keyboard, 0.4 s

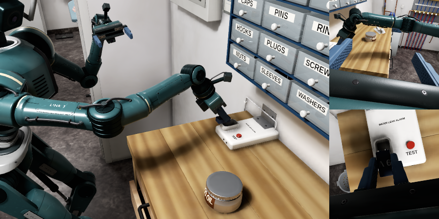R 186 558 864, 53 83 17, 31 -1 -95, 25. L -195 352 1087, 40 9 -91, -91 12 -39, 110. Camera 1545, -2 52 85, 100 3 0

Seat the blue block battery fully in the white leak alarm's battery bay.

R> d22 f7 w7 x25
